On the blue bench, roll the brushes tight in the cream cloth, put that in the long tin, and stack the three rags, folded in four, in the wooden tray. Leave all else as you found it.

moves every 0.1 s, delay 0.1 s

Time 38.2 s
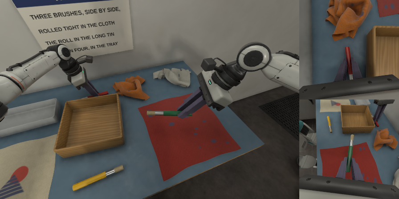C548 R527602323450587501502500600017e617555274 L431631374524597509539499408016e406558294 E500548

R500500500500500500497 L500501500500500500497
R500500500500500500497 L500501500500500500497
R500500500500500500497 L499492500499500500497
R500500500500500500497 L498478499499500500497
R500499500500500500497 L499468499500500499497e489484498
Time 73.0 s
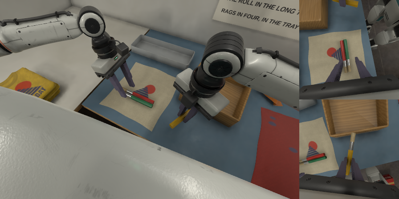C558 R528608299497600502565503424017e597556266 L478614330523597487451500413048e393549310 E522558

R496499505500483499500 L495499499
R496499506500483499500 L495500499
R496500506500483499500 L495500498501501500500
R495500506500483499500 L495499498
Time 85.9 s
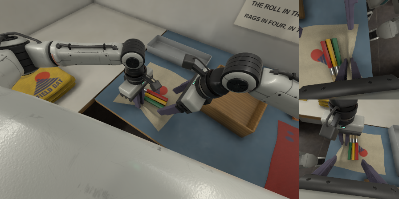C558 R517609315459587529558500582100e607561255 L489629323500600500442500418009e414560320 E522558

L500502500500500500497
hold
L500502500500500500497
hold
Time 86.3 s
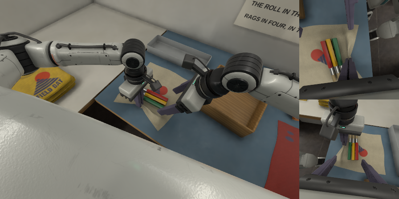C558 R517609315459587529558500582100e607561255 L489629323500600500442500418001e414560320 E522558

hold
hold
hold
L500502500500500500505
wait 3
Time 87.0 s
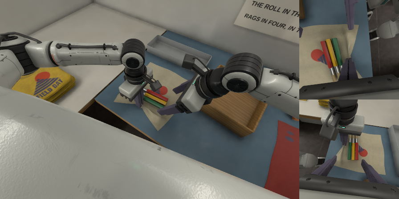C558 R517609315459587529558500582100e607561255 L489629323500600500442500418002e414560320 E522558

hold
L500502500500500500510
L500501500500500500506
L499501498500500500503
L498501497
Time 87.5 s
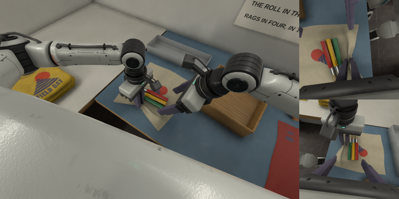C558 R517609315459587529558500582100e607561255 L489629323500600500442500418012e414560320 E522558

L497501496500500500512
L497501495
L497501495500500500510
L496501496
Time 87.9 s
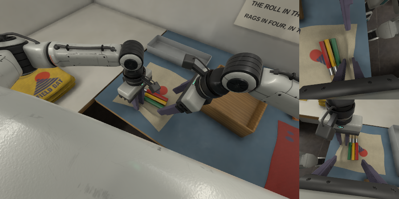C558 R517609315459587529558500582100e607561255 L488629322500600500442500418024e413560319 E522558

L496501496500500500509
L497501496
L498501496
hold
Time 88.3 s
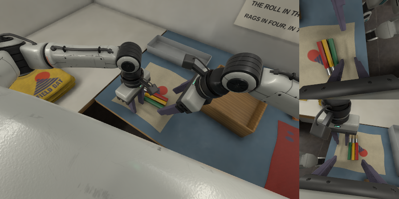C558 R517609315459587529558500582100e607561255 L487629320500600500442500418041e412560319 E522558

hold
hold
R497503497498500496497 L499496500
R493506494495500492500 L498490501
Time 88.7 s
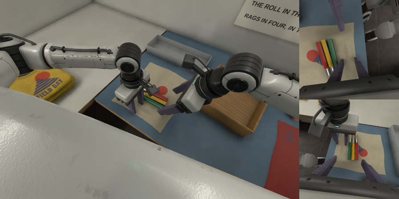C558 R517609315460587528558500582100e607561255 L486629319500600500442500418041e411560319 E522558

R491508493494500490500 L498489502
R491510492493500490500 L497492502
R491511491493500490500 L494495503
R490513490492500489500 L491498506
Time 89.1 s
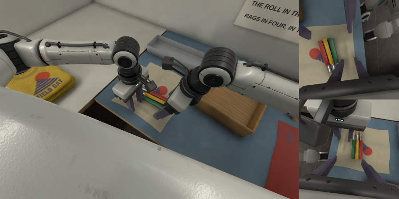C558 R513613311473594519558500582098e599558263 L485625320500600500442500418041e410558319 E522558

R489514490492500488497 L486499509
R489516488491500488500 L480499512e481490493
R489518487491500487497 L475500514
R489517489492500488500 L475500514
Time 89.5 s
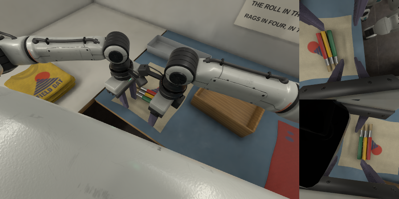C558 R508620306491599506558500582091e585557272 L478624324500600500442500418041e404555317 E522558

R493510493495500493497 L484500509
L495500504
R501500500500500500497
R500500500
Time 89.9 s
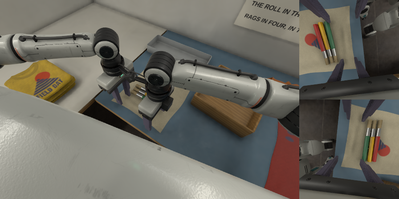C558 R505624304500600500558500582085e575557276 L472624328500600500442500418041e398553314 E522558

R499500500500500500497
hold
R500500500500500500497
hold
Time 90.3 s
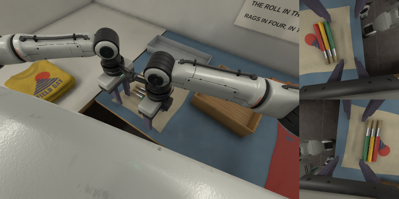C558 R505624304500600500558500582079e575557276 L472624328500600500442500418041e398553314 E522558

R500500500500500500497
hold
R500500500500500500497
hold
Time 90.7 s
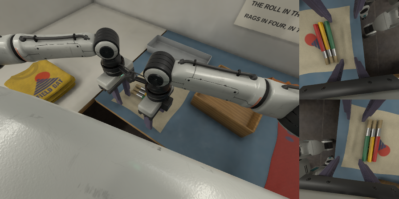C558 R505624304500600500558500582073e575557276 L472624328500600500442500418041e398553314 E522558

R500500500500500500497
hold
R500500500500500500497
hold
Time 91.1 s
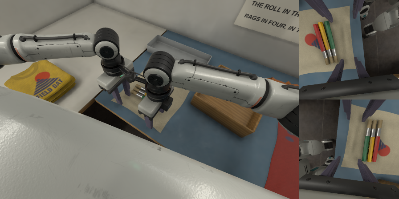C558 R505624304500600500558500582067e575557276 L472624328500600500442500418041e398553314 E522558

R500500500500500500497
hold
R500500500500500500497
hold
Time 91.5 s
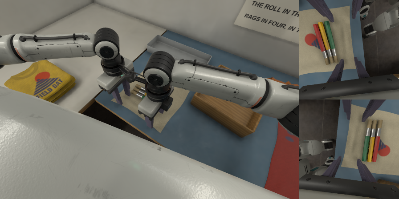C558 R505624304500600500558500582061e575557276 L472624328500600500442500418041e398553314 E522558

R500500500500500500497
hold
R500500500500500500497
hold
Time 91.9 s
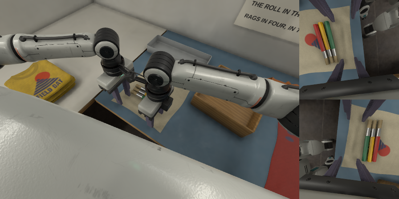C558 R505624304500600500558500582055e575557276 L472624328500600500442500418041e398553314 E522558

R500500500500500500497
hold
R500500500500500500497
hold
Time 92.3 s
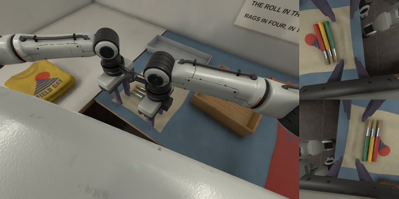C558 R505624304500600500558500582049e575557276 L472624328500600500442500418041e398553314 E522558

R500500500500500500497
hold
R500500500500500500497
R500505500 L499504500
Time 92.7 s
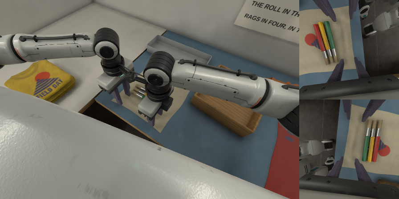C558 R505624304500600500558500582043e575557276 L472624328500600500442500418041e398553314 E522558

R501510499500500500497 L499509501500500500496
R501511499 L499510501
R501509499e500501500 L500507501
R500506499 L500505500
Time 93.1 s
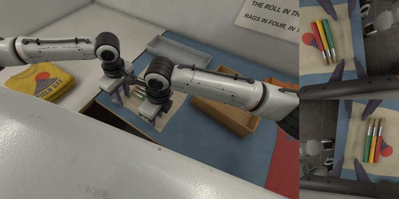C558 R506628303500600500558500582040e575559276 L472628328500600500442500418037e398554313 E522558

R500503500 L500504500
R500503500 L500503500
R500502500500500500497
R500501500 L500502500
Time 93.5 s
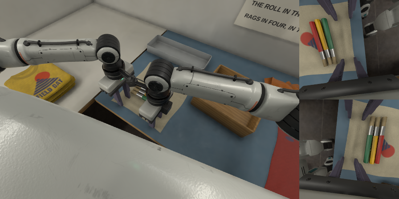C558 R505629304500600500558500582040e575559276 L472629328500600500442500418037e398554313 E522558

hold
hold
hold
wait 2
R501501501500500500496 L501502502500500500496
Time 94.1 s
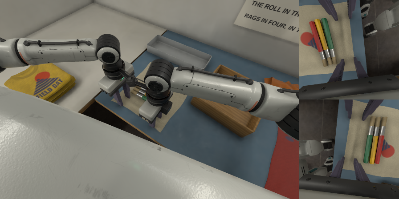C558 R505629304500600500558500582037e575559276 L472629328500600500442500418037e399555313 E522558

R502501503 L502502503
R503501504500500500496 L503502503
R503501504 L502502503
R503501503500500500496 L502502504500500500496
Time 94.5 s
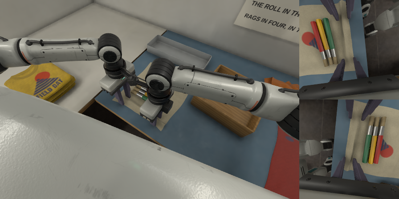C558 R506629305500600500558500582029e576559276 L473629329500600500442500418033e399555314 E522558

R502501503 L502502504
R502501504500500500496 L502502504500500500496
R502501504 L502502504
R502501504500500500496 L502502503500500499496
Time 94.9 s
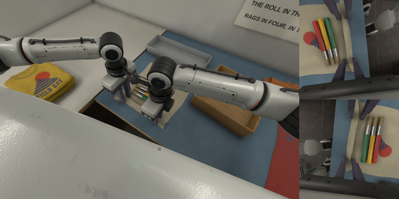C558 R507629306500600500558500582021e576559276 L473629331500600500442500418025e400555315 E522558

R502501503 L502502503
R502501502501500500496 L502502502500500500496
hold
R500501501500500500496 L500502500500500500496
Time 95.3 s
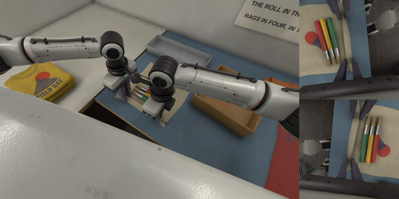C558 R508629307500600500557500582013e577558275 L474629332500600500442500418018e401555315 E522558

hold
R500501500500500499497 L500502500500500500496
hold
R500501500500500500500 L500502500500500500497
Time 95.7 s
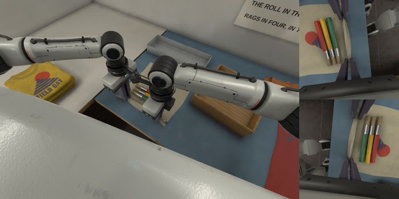C558 R508629307500600500557500582006e576558276 L474629332500600500442500418010e401555315 E522558

hold
hold
L500502500500500500497
hold
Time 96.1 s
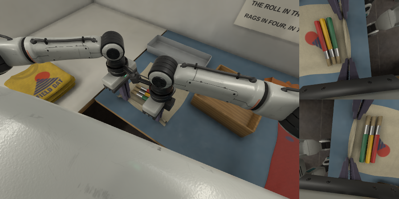C558 R508629307500600500557500582006e576558276 L474629332500600500442500418002e401555315 E522558

R500501500500500500497
hold
hold
L500502500500500500505
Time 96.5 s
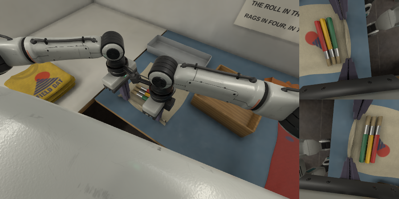C558 R508629307500600501557500582002e576558276 L474629332500600500442500418002e401555315 E522558

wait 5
R500498501499500500500 L500498500499500500500
R501494501499500501500 L500494501
R501491502499500502500 L501491502498499501500
R502491503498500502500 L502491502497499501500
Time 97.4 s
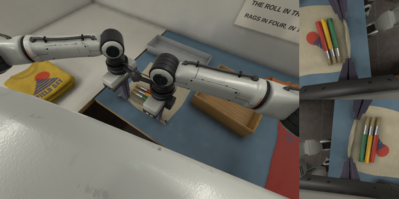C558 R508627307499600499557501582002e577558275 L474627332500600499442499418002e401555315 E522558

R503492504498500502500 L502492502497500501500
R503493504498500502500 L502493503497500501500
R504493505498500503500 L503494505497500501500
R504493506498500504500 L504494506496500501500
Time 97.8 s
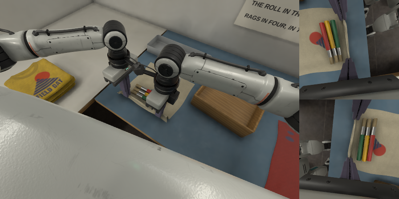C558 R509624309495600496557506582002e578557275 L475624333498600494443494418002e404554317 E522558

R505494508497500505500 L504493507495500501500
R506494508497501505500 L505494508494500501500
R506496508497501505500 L506496509494500502500
R506498508497500505500 L506497509495500502500
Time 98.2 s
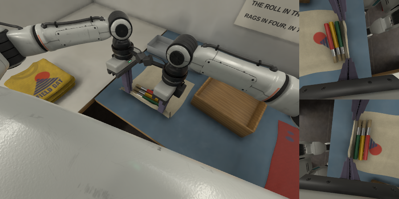C558 R512621312488599493557513581002e581556274 L478621336497599486443486419002e408554319 E522558

R506499508496500505500 L506498508495499501500
R505499508496500504500 L505500508495499501500
R505500507497500504500 L505501508495500502500
R505501507497501504500 L505501508495500502500
